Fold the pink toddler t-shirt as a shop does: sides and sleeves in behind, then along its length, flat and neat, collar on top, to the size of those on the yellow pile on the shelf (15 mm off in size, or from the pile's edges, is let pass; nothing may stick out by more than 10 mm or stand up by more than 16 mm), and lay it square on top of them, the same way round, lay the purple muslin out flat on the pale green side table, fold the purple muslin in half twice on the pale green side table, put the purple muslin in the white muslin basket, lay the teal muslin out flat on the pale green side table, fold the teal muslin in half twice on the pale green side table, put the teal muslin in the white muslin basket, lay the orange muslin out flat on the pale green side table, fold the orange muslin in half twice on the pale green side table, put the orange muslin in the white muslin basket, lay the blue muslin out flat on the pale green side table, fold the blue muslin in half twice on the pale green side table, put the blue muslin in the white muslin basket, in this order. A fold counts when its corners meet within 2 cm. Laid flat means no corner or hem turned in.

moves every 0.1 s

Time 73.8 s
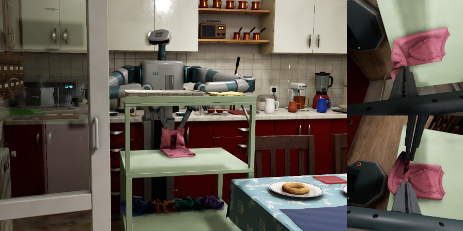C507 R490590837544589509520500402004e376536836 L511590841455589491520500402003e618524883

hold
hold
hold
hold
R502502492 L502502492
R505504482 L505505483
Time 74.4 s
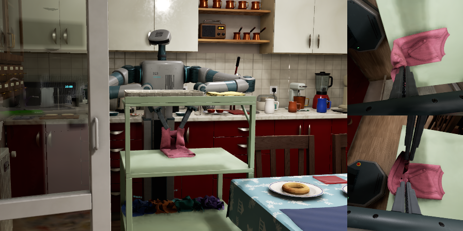C507 R491590836544589509520500402004e376536836 L512590840456589491520500402003e618524883

R507507473 L507508475
R508508470 L508509471
R507508469 L508509471
R507508470 L508509472
R507511472 L508511474
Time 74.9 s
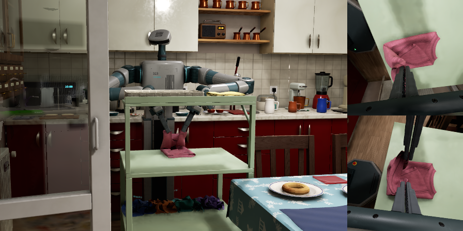C507 R494594823544589510520501402004e380538834 L515594828455589492520501402003e616526881

R507515474 L508515474
R507518475 L508518475
R507519475 L507519475
R507519476 L506519476e490508492
R507520476 L507520477
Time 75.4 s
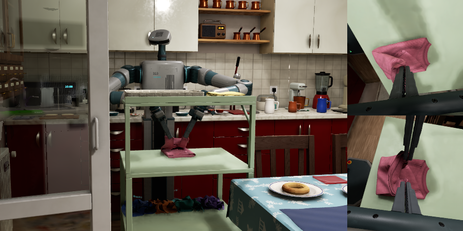C507 R497601813544589510520501402004e386541833 L518601818455589492520501402003e613530878

R506521478 L507521479
R505522480 L506522481
R505523482 L505523483
R504523483 L505523484
R505523484 L504523484
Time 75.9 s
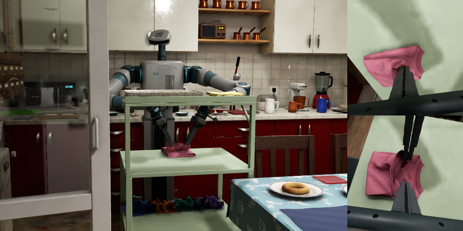C507 R499611805544589510520501402004e391545833 L520611810455589491520501402003e609534876

R504522485 L504521485
R503516489 L503516490
hold
hold
hold
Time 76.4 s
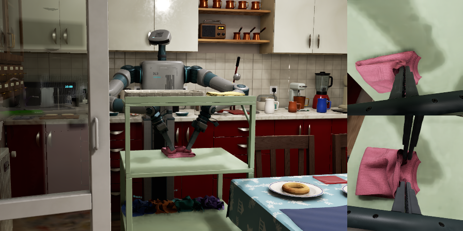C507 R500616801544589509520500402004e394548833 L521616806456589491520500402003e607538875

hold
hold
R500499501500500500518 L500499500500500500519
hold
hold
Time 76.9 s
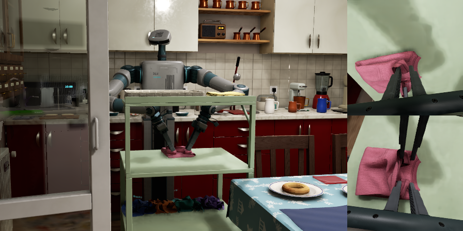C507 R500616801544589509520500402022e394548833 L521616806456589491520500402022e606538875

hold
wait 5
R496481500500500499500 L503481501
R493465498 L506466501499500500500
R492464498 L507464501
hold
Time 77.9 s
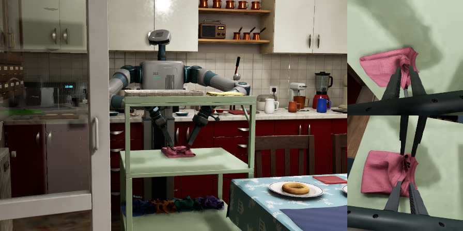C507 R498607800545589509520500402022e392544832 L523607806456589490520499402022e609534876

R498492501500500500500
hold
R500499500
hold
hold
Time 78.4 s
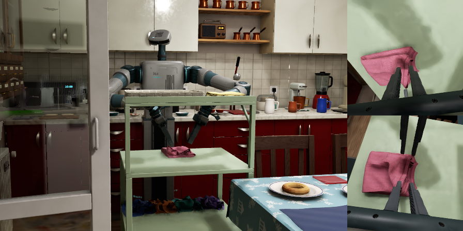C507 R498606800545589509520500402022e392543832 L523607806456589490520499402022e609533876

R498500520500500500492e493499502 L492500519500500500492
R495501538 L486501536
R493501554500500500492 L480501551501500500500
R492502558 L479502554e510501510
R494510549500500500497 L482509545
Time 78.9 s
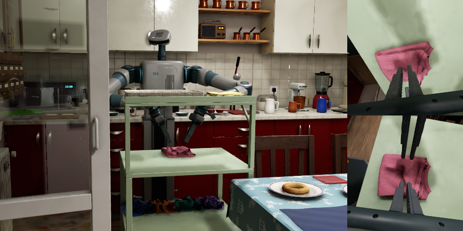C507 R496607816545589508520499402001e385544834 L517607821456589490520500402014e613533879

R496519536 L487519534501500500494
R497527526 L492526524
R498528519 L495528518501500500497
R500521508 L498521508
R502511497 L500511496
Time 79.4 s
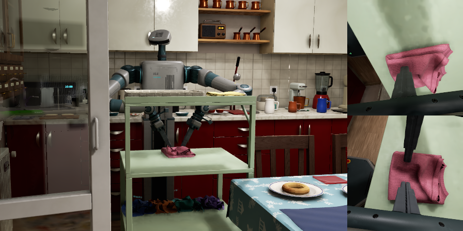C507 R495617824544589509520500402001e383550838 L515617829456589491521501402000e613538882

R504504487 L503504487
R505501483 L504501483
R505500481 L505500481
R505499481 L505499481499500500500
R505499481 L504499482
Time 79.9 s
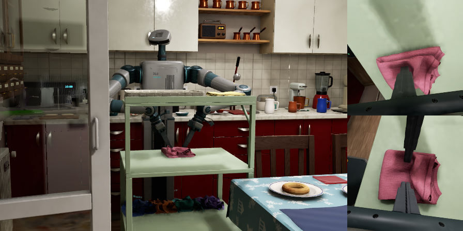C507 R497618817544589509520500402001e386550837 L516618822456589491520501402000e611539880

R505499482 L505499482
R505499481 L505500482
R504499481 L505500481
R505499481 L505500481
R505500481 L505500480
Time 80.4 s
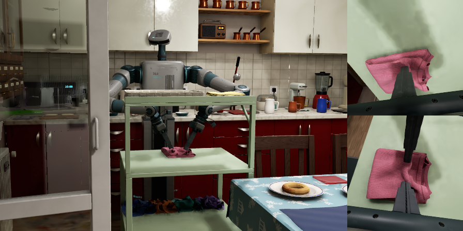C507 R499618809544589509520500402001e390549835 L518618814456589491520500402000e609539878

R505500481 L505500481
R505500480 L505500481
R505500481 L505500481
R506499481 L506500480
R505499480 L505500480e488500490
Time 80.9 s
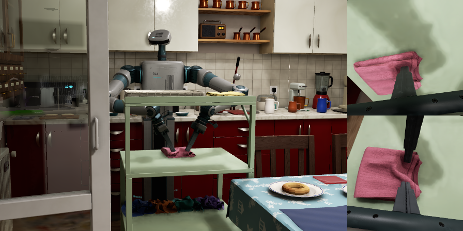C507 R501618801544589509520500402001e395549833 L521618806456589491520500402000e606539875

R506499480 L505500480e488499490
R505500480 L505499481
R505500480 L505500481
R505500480 L506500481
R505497483 L506498483
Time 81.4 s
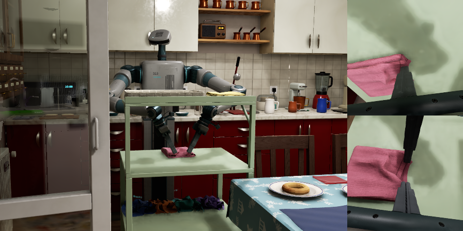C507 R504618792544589509520500402001e401548832 L523619797456589491520500402000e602539871

R499488493 L504488493
R493476505 L502475505
R488466514 L501465515
R485462518 L501461520
R485461519 L501461521
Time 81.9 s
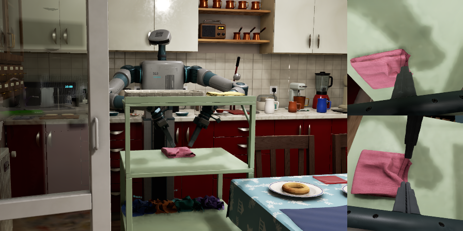C507 R500608795544589508520499402001e397544831 L524608800456589490521500402000e605534872

R486464518 L501464520
R490474513 L501474514
R494485508
hold
hold
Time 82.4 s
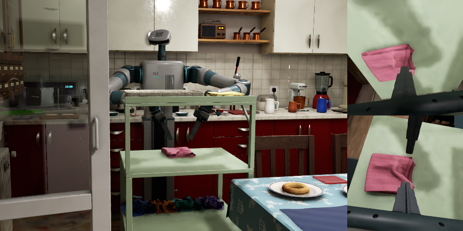C507 R497600799544589509520500402001e391540831 L524600804456589491521500402000e609529875

hold
hold
R503516504 L493516503
R505535507e508517503 L487534504
R508551509e511525505 L481550505
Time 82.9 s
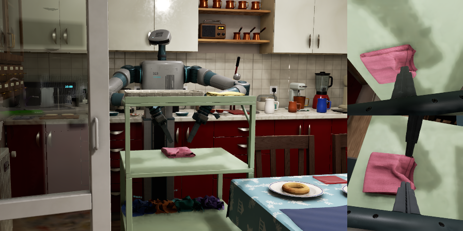C507 R498607800544589509520500402001e392542832 L522607805456589491520500402000e608532874

R508552508500499499500 L481552504500500501500
R506538507 L486538504
R503520505
R501507503 L497506502
hold
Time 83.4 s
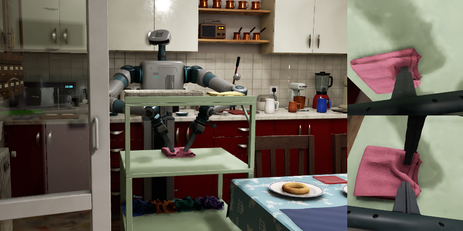C507 R500619802545589510521500402001e394549833 L518619806455589491520500402000e604540874

hold
L500499501
hold
hold
L500498501
R500499501 L500498501
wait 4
R500500501 L500500501
R500501501
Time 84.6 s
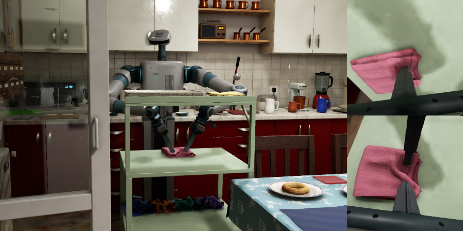C507 R501619801545589509521500402001e394549833 L518619806455589491520500402000e604540874

R500502501
R500502501
R500502501 L500500501
R500502501
R500502501
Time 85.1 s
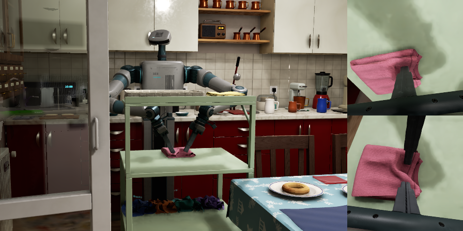C507 R501620801545589510521500402001e395550834 L518619806455589491520500402000e604540874

R500502501 L499500501
R500502501
R500502501 L499501501
L500501501
R500501501
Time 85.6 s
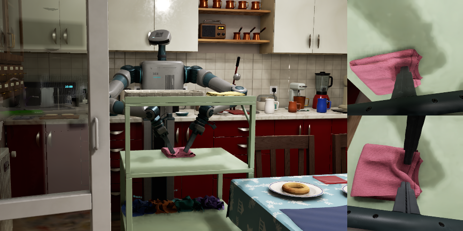C507 R501621801545589510521500402001e395550834 L518620806455589491520500402000e604540874

hold
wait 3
R499500501 L501500501
R498500501 L502500501
R497500500 L503500502
R497500500500500501500 L504499502
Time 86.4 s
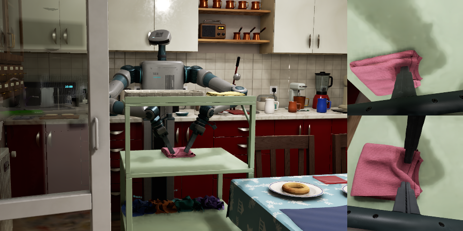C507 R500621801545589510521500402001e395550834 L519620806455589491520500402000e604541874

R496500500 L504499502500500499500
R496501500 L504500502
R496501500 L504500502
R496501500 L504500502
R496500500500501500500 L504500502
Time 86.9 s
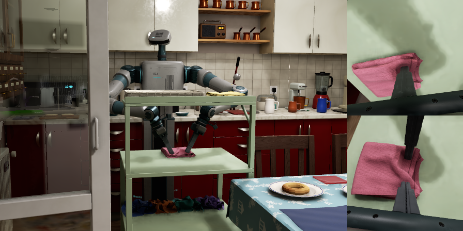C507 R499622801545589510521500402001e394550834 L520620806456589491520500402000e605540875

L504500501
R497501501
hold
L500499501
hold
R499500501500500501500
hold
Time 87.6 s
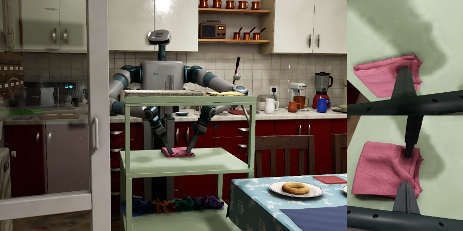C507 R498622801545589509520500402001e393550834 L521620806456589491520500402000e605540875

hold
R498492502 L500492502
R497483503 L501485504
R496475503 L501478505
R496472506 L500476507499500500500
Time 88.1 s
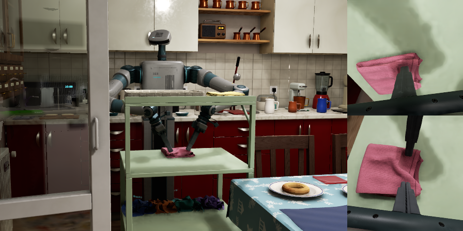C507 R497617802544589509520500402001e392548834 L521616807456589491520500402000e607539875

R494476515 L498480516
R491482525 L495484527
R489487534 L493488536
R489489538 L491489540
R489489539 L492489541
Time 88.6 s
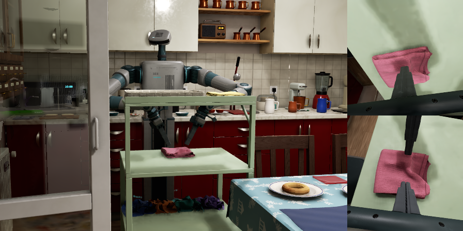C507 R494610812544589509520500402001e385545835 L519610818456589490521499402000e612535879

R489490540 L492490541
R489490539 L492490541e511494510
R490490537 L492491539
R492492527 L494492529
hold
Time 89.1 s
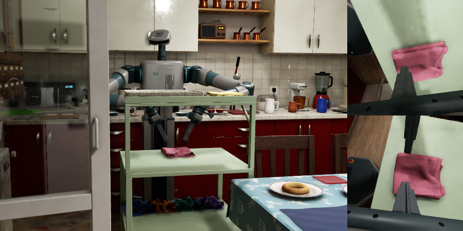C507 R490607826544589509520500402001e378545838 L516607833456589490521499402000e617533884

hold
hold
hold
hold
R502511501500500500539 L498511500500500500540
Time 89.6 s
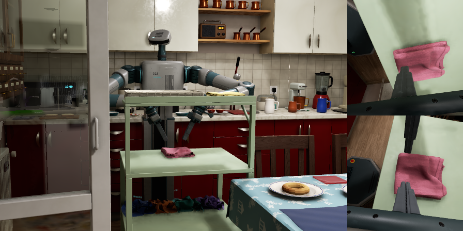C507 R490607826544589509520500402001e377545838 L516607833456589490520500402000e617533884

R503523500 L497524498
R504534499 L496535497
R504535498499500500500 L496536496500501500500
R503526498 L497526498
L498514500500500500500
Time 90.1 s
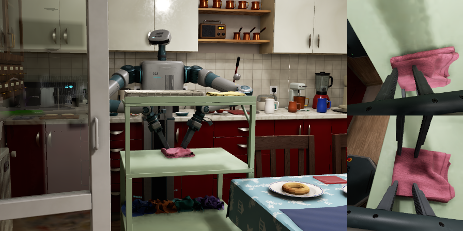C507 R491619825544589509520500402040e379550840 L515619832456589491520500402040e614540884

L499504501
hold
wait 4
R500500501 L500500501
R500501501 L500501501
R500503501
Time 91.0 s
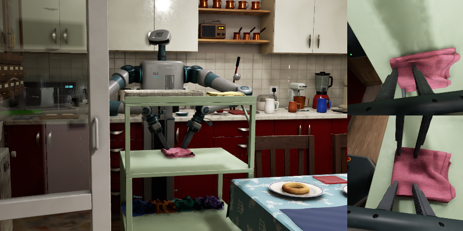C507 R492619825544589509520500402040e380551840 L515619832456589491520500402040e614541884

R499503501
R499503501 L500500501
R499503501 L500500501
R500503501 L500501501
R500503501
